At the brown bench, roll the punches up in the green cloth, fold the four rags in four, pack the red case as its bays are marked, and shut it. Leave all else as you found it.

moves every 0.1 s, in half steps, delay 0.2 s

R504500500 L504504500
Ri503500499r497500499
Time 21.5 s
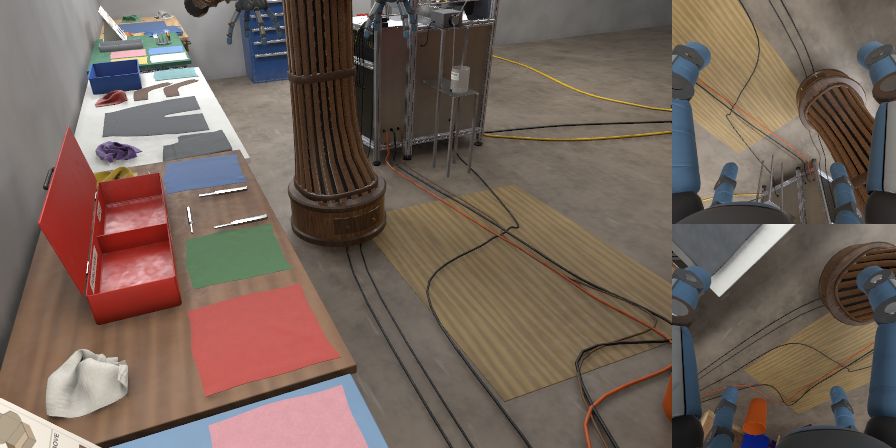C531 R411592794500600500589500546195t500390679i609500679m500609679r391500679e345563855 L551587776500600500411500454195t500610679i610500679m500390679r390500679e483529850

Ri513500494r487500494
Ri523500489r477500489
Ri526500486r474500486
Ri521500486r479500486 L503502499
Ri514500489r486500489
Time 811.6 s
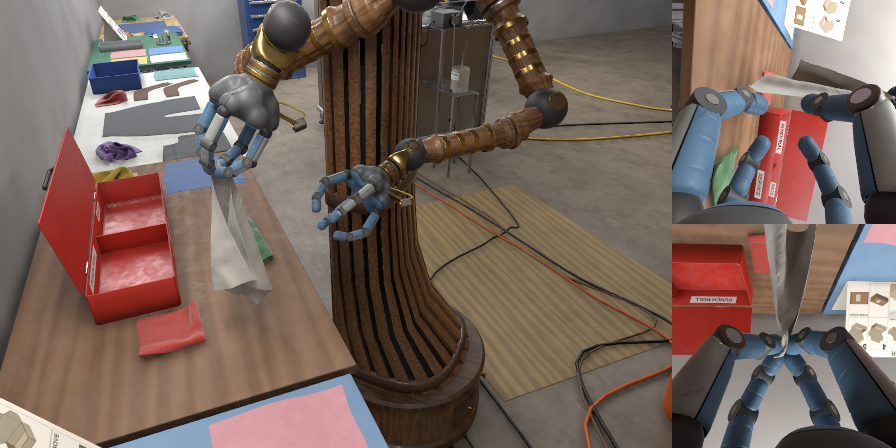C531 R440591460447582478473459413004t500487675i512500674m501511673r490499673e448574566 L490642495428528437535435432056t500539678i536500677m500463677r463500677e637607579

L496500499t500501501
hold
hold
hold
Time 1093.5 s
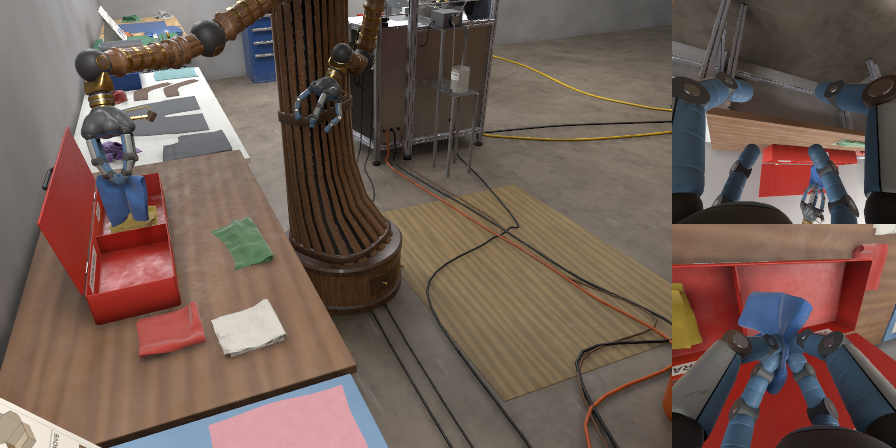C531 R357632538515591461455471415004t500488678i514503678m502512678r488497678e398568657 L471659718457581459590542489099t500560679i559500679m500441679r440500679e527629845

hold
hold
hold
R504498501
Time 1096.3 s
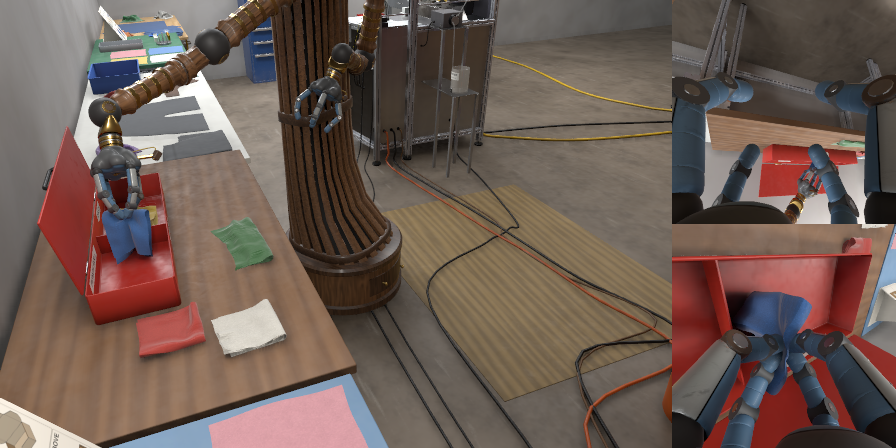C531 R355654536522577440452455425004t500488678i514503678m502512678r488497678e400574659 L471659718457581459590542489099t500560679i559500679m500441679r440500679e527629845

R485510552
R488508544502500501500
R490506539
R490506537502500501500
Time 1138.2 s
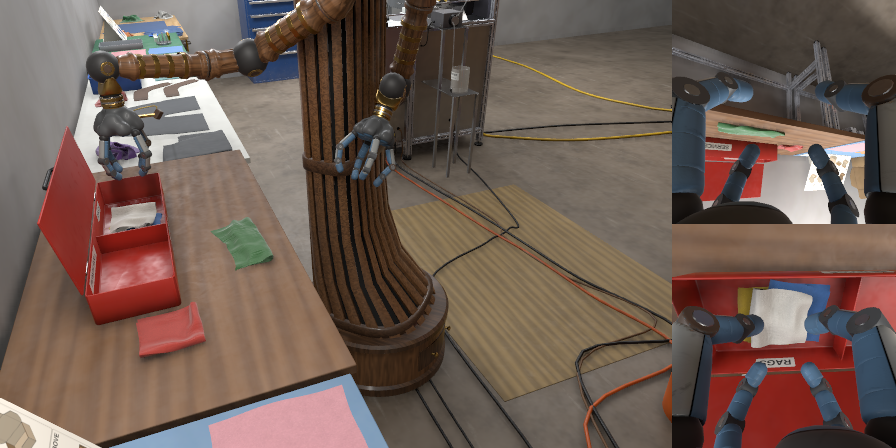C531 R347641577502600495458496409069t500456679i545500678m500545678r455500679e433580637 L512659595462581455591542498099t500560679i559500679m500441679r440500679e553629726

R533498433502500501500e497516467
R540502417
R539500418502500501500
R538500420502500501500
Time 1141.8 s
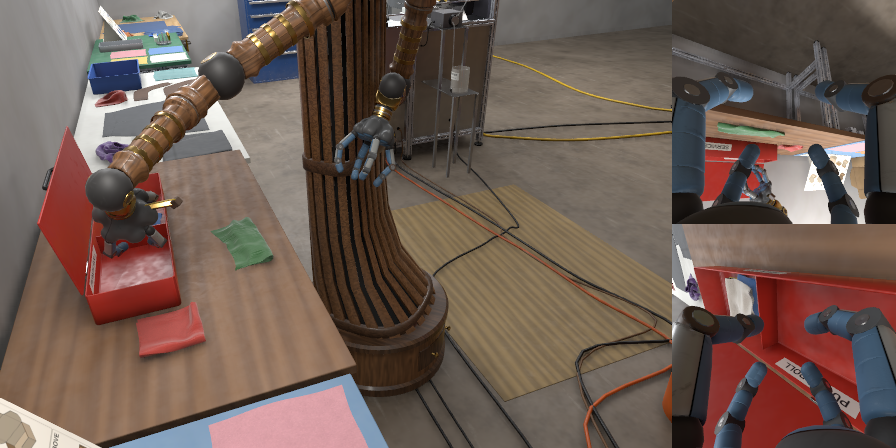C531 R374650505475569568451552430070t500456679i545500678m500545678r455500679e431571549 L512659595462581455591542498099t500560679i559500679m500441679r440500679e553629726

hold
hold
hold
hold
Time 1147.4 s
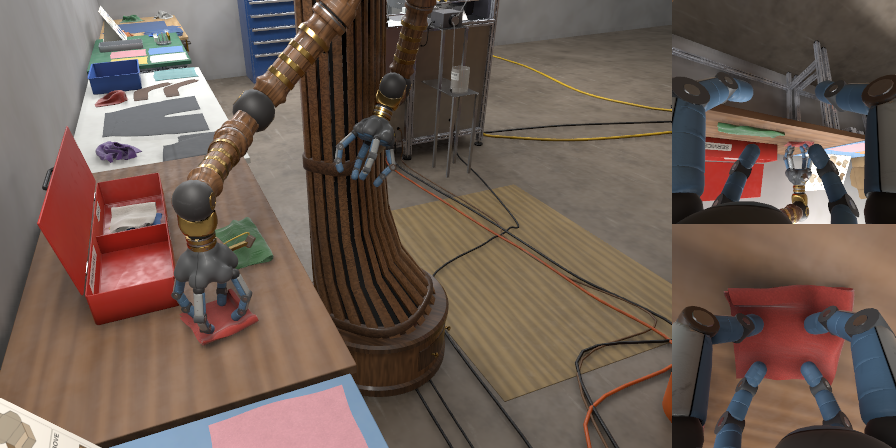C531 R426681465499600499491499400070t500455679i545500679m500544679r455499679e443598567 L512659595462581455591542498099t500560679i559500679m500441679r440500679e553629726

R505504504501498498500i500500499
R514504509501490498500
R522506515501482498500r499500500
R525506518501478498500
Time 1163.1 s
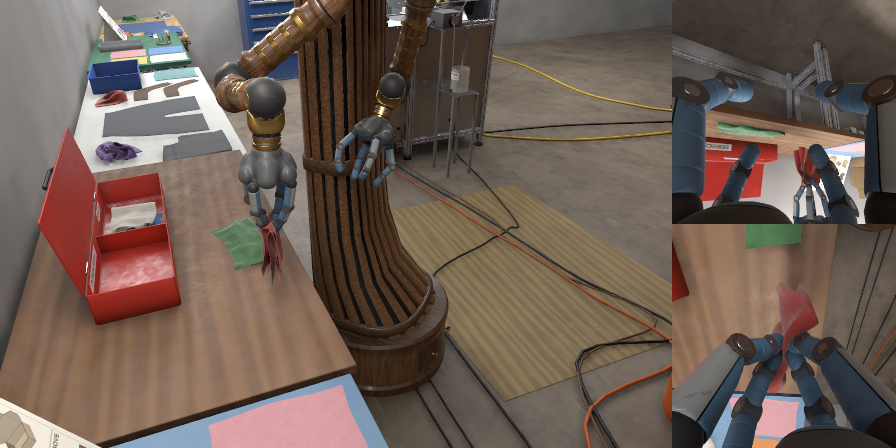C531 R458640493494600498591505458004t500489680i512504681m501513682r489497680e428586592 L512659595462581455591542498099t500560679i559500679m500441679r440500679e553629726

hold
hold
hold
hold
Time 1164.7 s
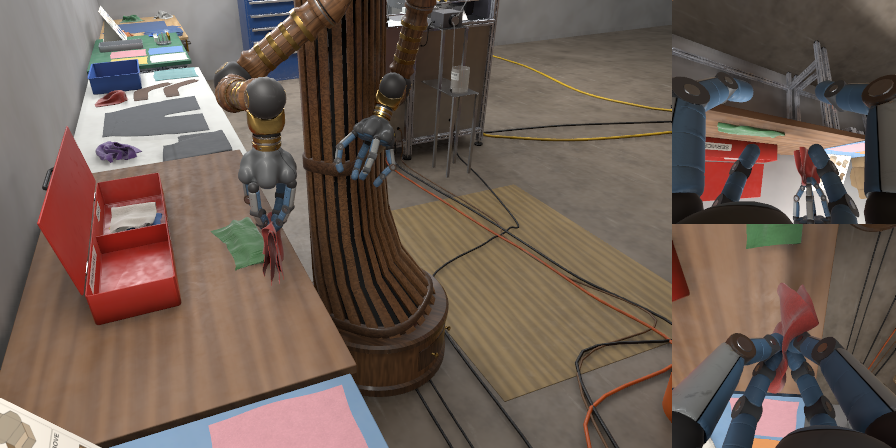C531 R458640493493600498591505458004t500489680i512504681m501513682r489497680e428586591 L512659595462581455591542498099t500560679i559500679m500441679r440500679e553629726

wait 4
R473478503501512498500
R443460504500526494500
R428452505500532494500
R428452505502530494500
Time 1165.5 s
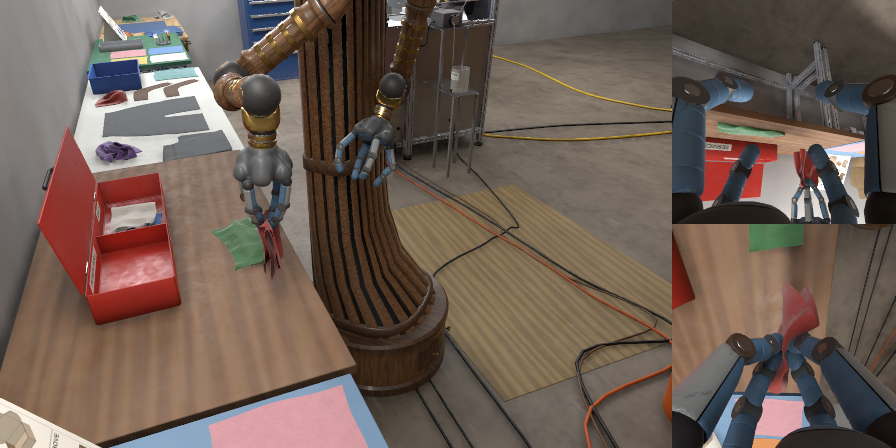C531 R453637493494600498588504452004t500489680i512504681m501513682r489497680e427585592 L512659595462581455591542498099t500560679i559500679m500441679r440500679e553629726

R430452504502530494500
R431456506500532494500
R434472512498532495500
R435490519496534494500
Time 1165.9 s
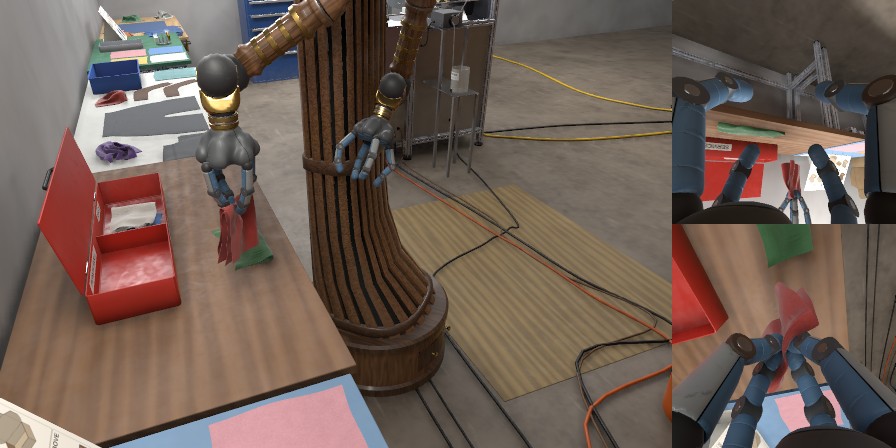C531 R438627494500600500574500433004t500489680i512504681m501513682r489497680e425581594 L512659595462581455591542498099t500560679i559500679m500441679r440500679e553629726

R437498521496536494500
R438498522496536494500
R438500522496534494500
R437500521495534496500
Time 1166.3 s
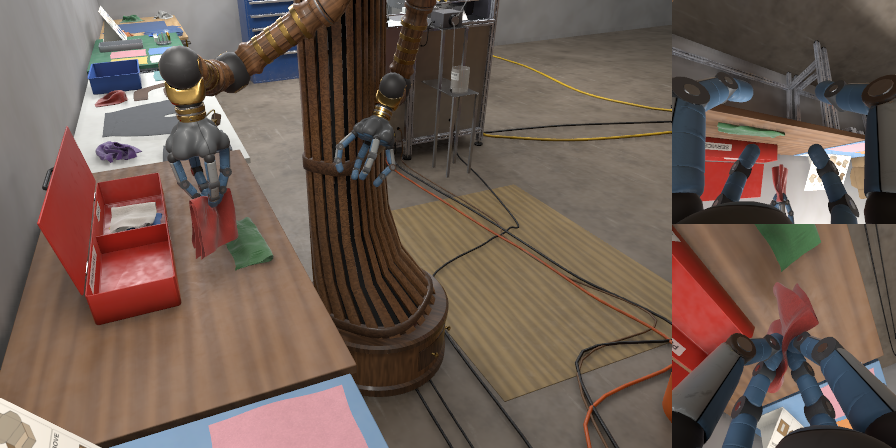C531 R423625498505600497554495416004t500489680i512504681m501513682r489497680e424581600 L512659595462581455591542498099t500560679i559500679m500441679r440500679e553629726

R438498522495536496500
R438498522496536494500
R438498522496534494500
R437498521495534496500e507508511
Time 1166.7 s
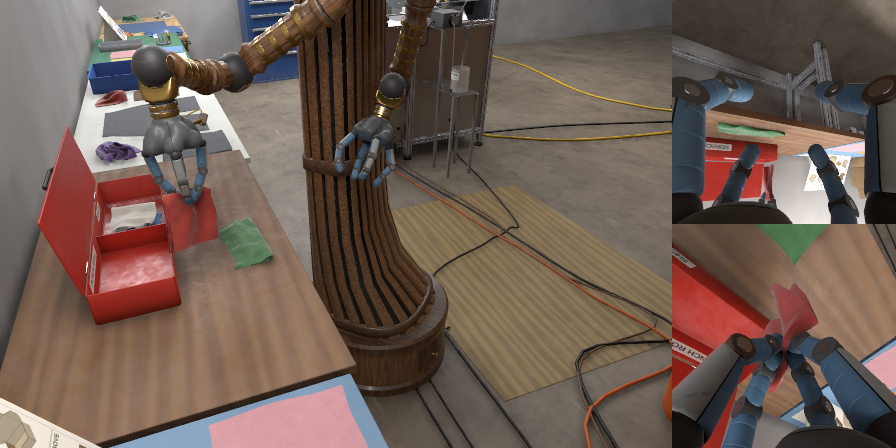C531 R409625502508599492529490405004t500489680i512504681m501513682r489497680e426582606 L512659595462581455591542498099t500560679i559500679m500441679r440500679e553629726

R437498521495536496500
R438498522496536494500
R438498522496536494500
R439498520495536496500
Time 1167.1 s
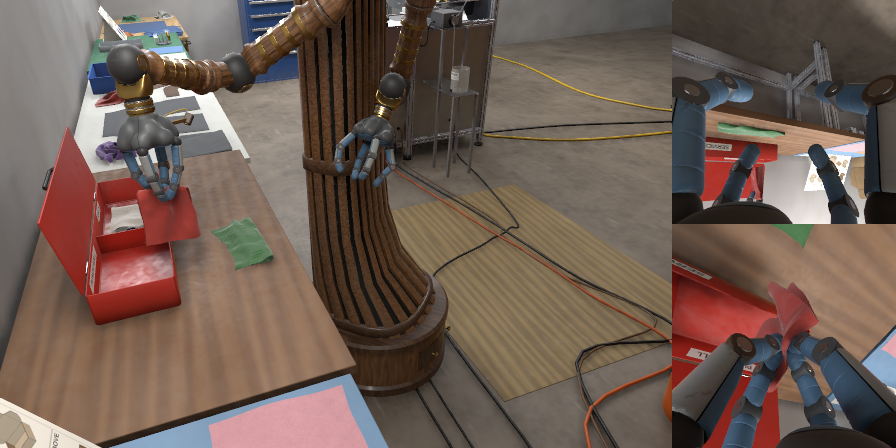C531 R394625507510599486503486401004t500489680i512504681m501513682r489497680e427584609 L512659595462581455591542498099t500560679i559500679m500441679r440500679e553629726

R438498522495536496500
R438498522496534494500
R438498522496534494500
R440498523493534495500
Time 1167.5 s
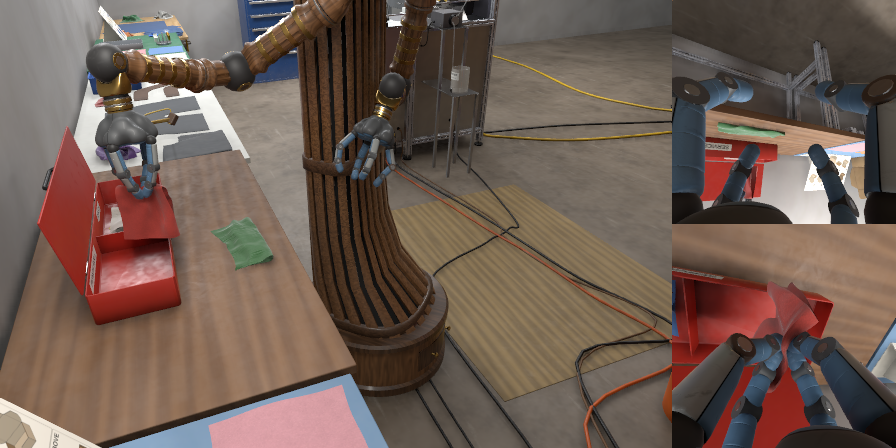C531 R380625511510597480475483405004t500489680i512504681m501513682r489497680e427583610 L512659595462581455591542498099t500560679i559500679m500441679r440500679e553629726

R455508530489522496500e510514512
R471520538485506494500
R478524541482500496500
R476524540481500495500
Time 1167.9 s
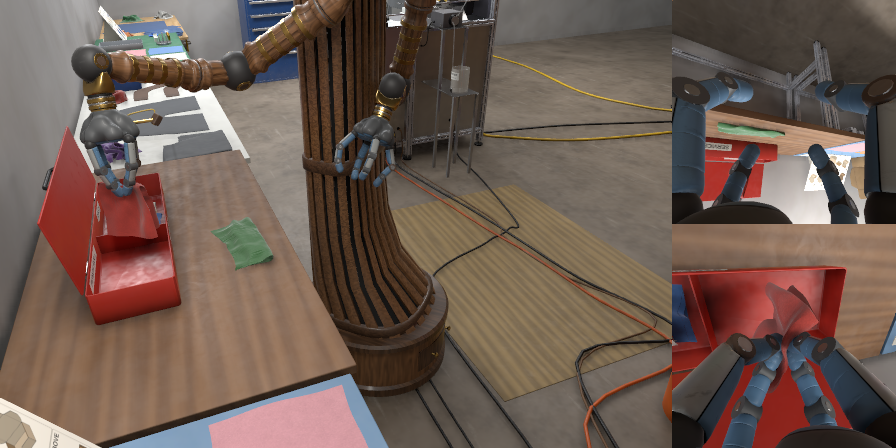C531 R368627516511595472457479412004t500489680i512504681m501513682r489497680e427583612 L512659595462581455591542498099t500560679i559500679m500441679r440500679e553629726

R479524539481500495500
R476524540481500495500
R476526540482500496500
R479526539483502494500
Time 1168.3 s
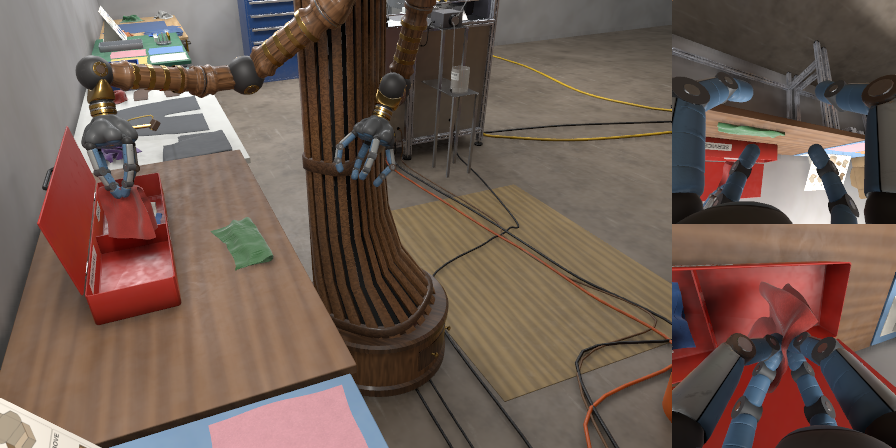C531 R363632525515590459456469416004t500489680i512504681m501513682r489497680e431588618 L512659595462581455591542498099t500560679i559500679m500441679r440500679e553629726

R486524531487500495500i476496485
R492524527493500497500
R495524524494500500500
R495524524494500500500
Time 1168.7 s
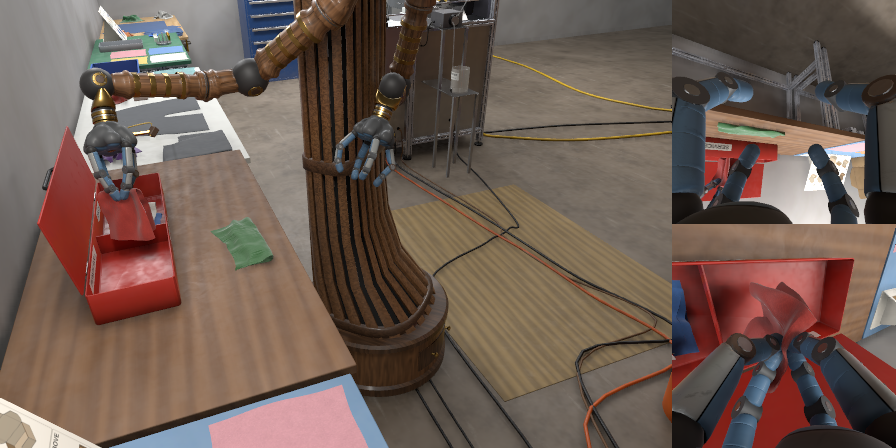C531 R358638532519584449454462420004t500489680i512504681m501513682r489497680e434590621 L512659595462581455591542498099t500560679i559500679m500441679r440500679e553629726

R494524521496500499500
R493524523496502499500
R492520527
R493516531
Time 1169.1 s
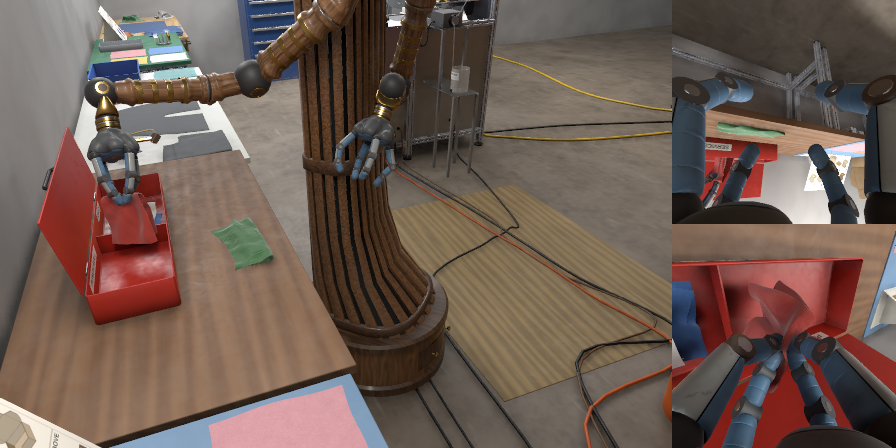C531 R357644536520582446454459421004t500489680i512504681m501513682r489497680e435591622 L512659595462581455591542498099t500560679i559500679m500441679r440500679e553629726

R492514533500500500500
R492514533
R492514533
R492514533e495498496
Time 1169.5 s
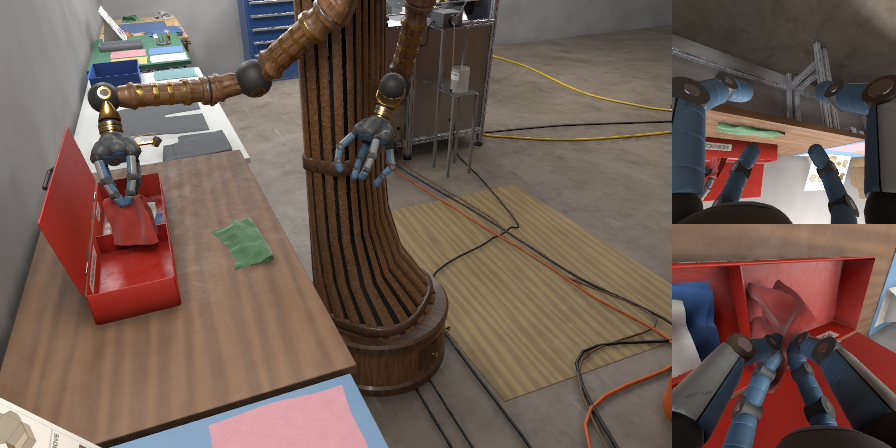C531 R354648543520581445453458422004t500489680i512504681m501513682r489497680e436592623 L512659595462581455591542498099t500560679i559500679m500441679r440500679e553629726

R490514533
R491514529
R495506519
hold
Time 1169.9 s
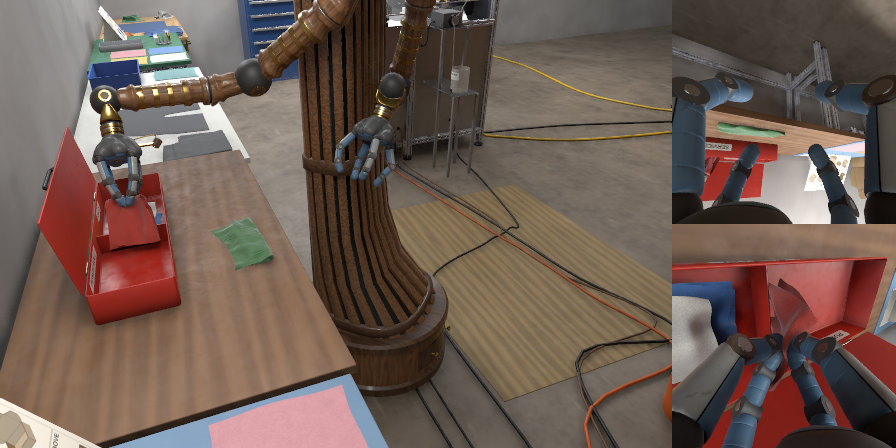C531 R352652550520581445453459422004t500489680i512504681m501513682r489497680e436591624 L512659595462581455591542498099t500560679i559500679m500441679r440500679e553629726

R504498501
hold
hold
hold
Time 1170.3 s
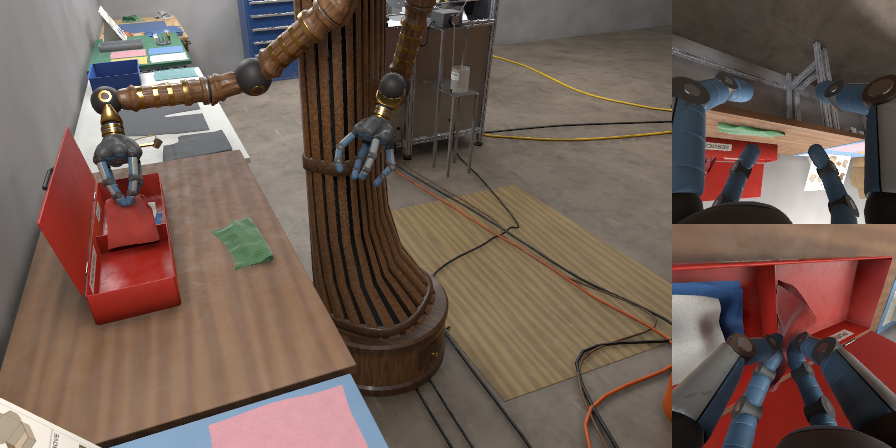C531 R351653552520581445453459422004t500489680i512504681m501513682r489497680e436591624 L512659595462581455591542498099t500560679i559500679m500441679r440500679e553629726

hold
R504494500
hold
hold
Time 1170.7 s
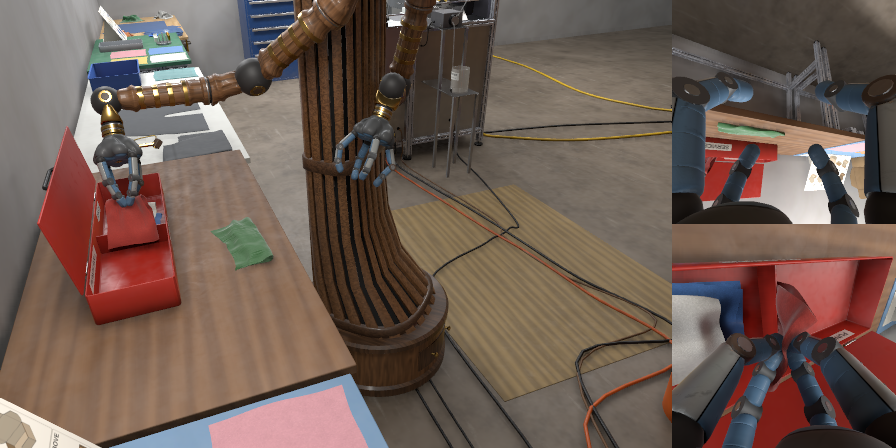C531 R351653552520581445453459422004t500489680i512504681m501513682r489497680e436591624 L512659595462581455591542498099t500560679i559500679m500441679r440500679e553629726

R502498501
hold
R500502506
R498508516498500499500
R495512524
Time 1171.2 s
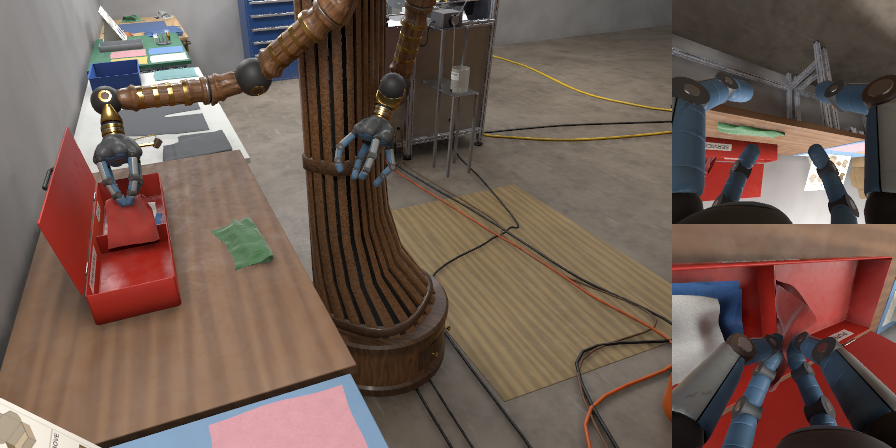C531 R351653552520581445453459422004t500489680i512504681m501513682r489497680e436591624 L512659595462581455591542498099t500560679i559500679m500441679r440500679e553629726

R495514526498500499500
R495516526498500499500
R495516526498500499500
R493514525498500499500
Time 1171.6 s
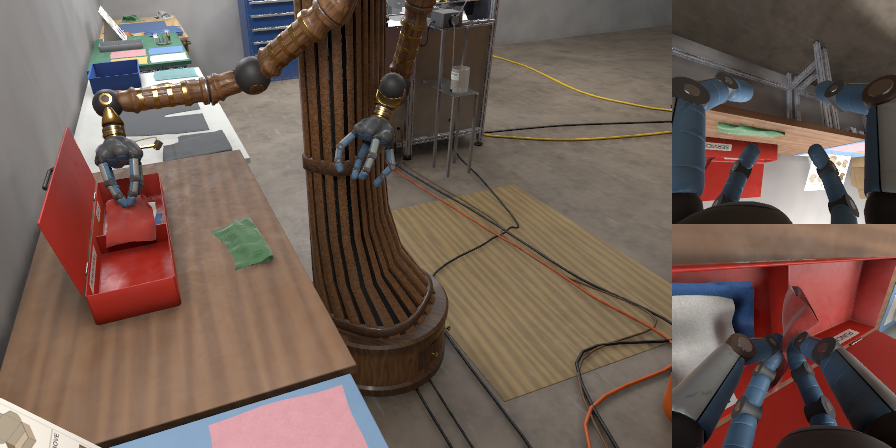C531 R349656556521580444453458423004t500489680i512504681m501513682r489497680e435590625 L512659595462581455591542498099t500560679i559500679m500441679r440500679e553629726

R493514525497500501500
R495514526
R495512524
R494510521
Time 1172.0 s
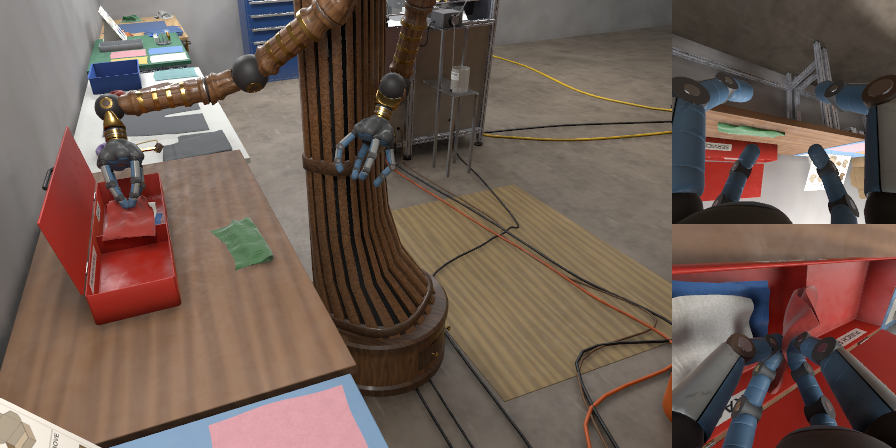C531 R347660562521579442453456423004t500489680i512504681m501513682r489497680e434588624 L512659595462581455591542498099t500560679i559500679m500441679r440500679e553629726

R494510521
R496510522
R496510522
R496506518
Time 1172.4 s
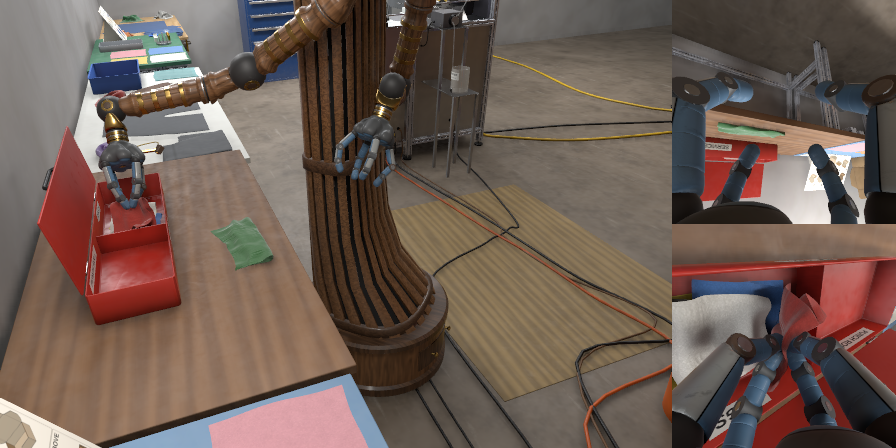C531 R346663566521579442453456423004t500489680i512504681m501513682r489497680e432586624 L512659595462581455591542498099t500560679i559500679m500441679r440500679e553629726

R499500508
hold
hold
R501500509
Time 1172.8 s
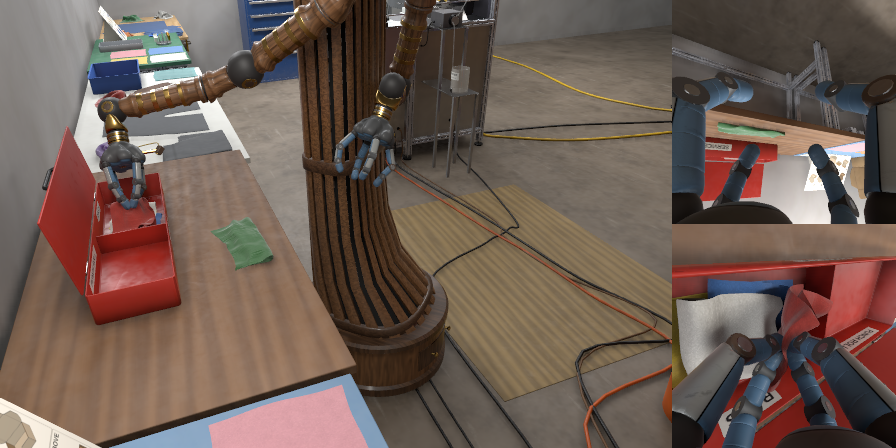C531 R345664569521579442453456423004t500489680i512504681m501513682r489497680e431585623 L512659595462581455591542498099t500560679i559500679m500441679r440500679e553629726

R497502518
R493502523
R495502524
R496502522502500501500
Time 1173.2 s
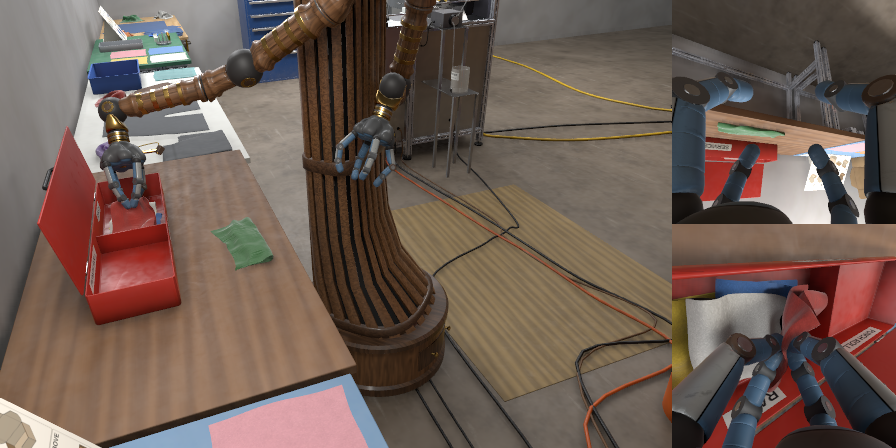C531 R344665572521579442453456423004t500489680i512504681m501513682r489497680e430584623 L512659595462581455591542498099t500560679i559500679m500441679r440500679e553629726

R496502522
R494502521
R496504522502500501500
R496504522
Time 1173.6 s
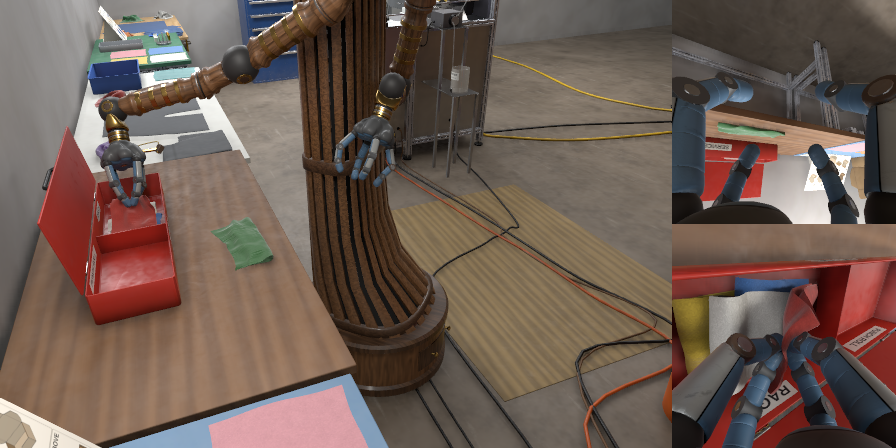C531 R342666577521579443453457423004t500489680i512504681m501513682r489497680e428581622 L512659595462581455591542498099t500560679i559500679m500441679r440500679e553629726

R496502522
hold
R503498503
R504496501502500501500
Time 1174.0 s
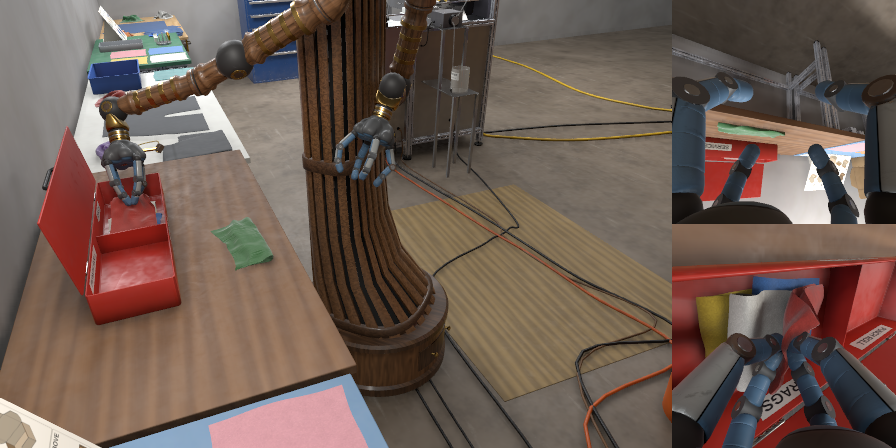C531 R340668581521580443453457423004t500489680i512504681m501513682r489497680e425577620 L512659595462581455591542498099t500560679i559500679m500441679r440500679e553629726

hold
hold
hold
hold
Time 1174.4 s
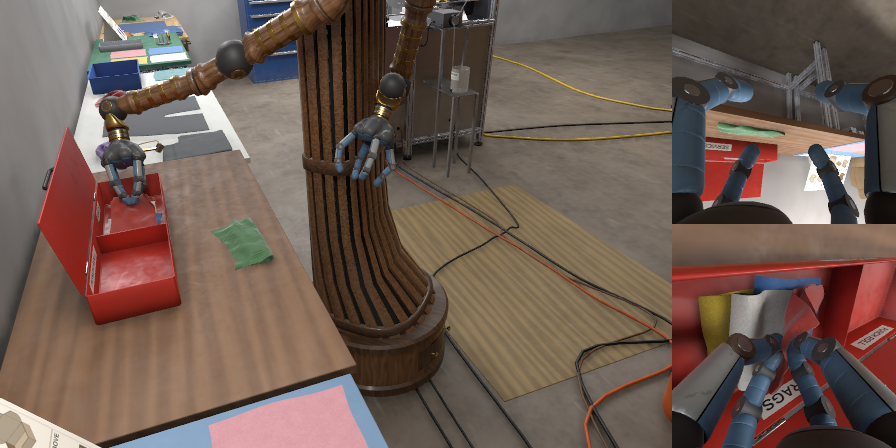C531 R340667581521580444453458422004t500489680i512504681m501513682r489497680e425577620 L512659595462581455591542498099t500560679i559500679m500441679r440500679e553629726

R504498501506500502500t500514492i478496487m499477486r519503488
R503496503511500504500t500509495i486496492m499485491r512503493
R503496503513500505500t500498498i500496496m499500496r499503497
R503496503515500506500t500501498i499496497m499498497r501503498
R501496503515500506500t500495499i504496498m499504497r495503499
